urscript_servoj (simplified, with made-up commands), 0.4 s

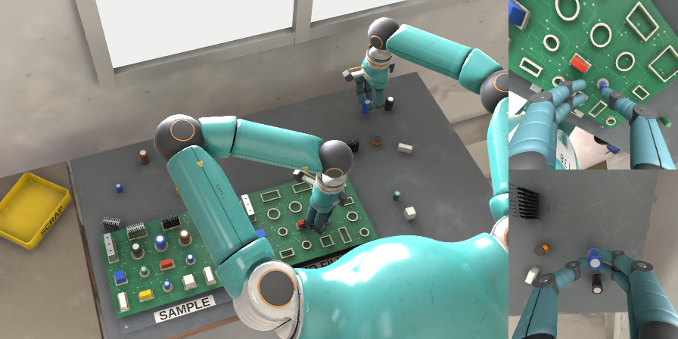R joints 124 49 -95 64 107 -81 33, 644 -156 55, 0 0 -100, 99 11 0, 12, tips 0 -15 145, 12 15 146, -12 15 146. L joints 129 53 -86 133 -81 77 59, 331 49 61, 1 0 -100, 67 -74 1, 21, tips 0 20 146, 12 -18 146, -12 -18 146. Torso joints 364. Base. Camera -328 350 1289, 55 -12 -83, -20 -98 1
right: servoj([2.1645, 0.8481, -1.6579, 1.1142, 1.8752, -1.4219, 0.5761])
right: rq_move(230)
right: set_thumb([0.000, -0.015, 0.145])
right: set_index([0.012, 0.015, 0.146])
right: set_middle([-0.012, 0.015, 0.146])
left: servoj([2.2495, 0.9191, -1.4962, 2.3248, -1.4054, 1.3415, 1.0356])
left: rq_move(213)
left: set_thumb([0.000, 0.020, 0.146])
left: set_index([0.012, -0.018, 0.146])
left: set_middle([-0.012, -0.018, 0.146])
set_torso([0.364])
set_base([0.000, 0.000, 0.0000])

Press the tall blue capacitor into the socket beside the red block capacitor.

right: servoj([2.2805, 0.8779, -1.6646, 1.3520, 1.9093, -1.4324, 0.7945])
right: rq_move(255)
right: set_thumb([0.000, 0.010, 0.131])
right: set_index([0.012, -0.006, 0.136])
right: set_middle([-0.012, -0.007, 0.136])
left: servoj([2.2808, 1.0660, -1.4477, 2.3476, -1.2987, 1.3932, 0.9765])
left: rq_move(190)
left: set_thumb([0.000, 0.025, 0.146])
left: set_index([0.012, -0.024, 0.146])
left: set_middle([-0.012, -0.023, 0.146])
set_base([0.000, 0.000, -0.0001])
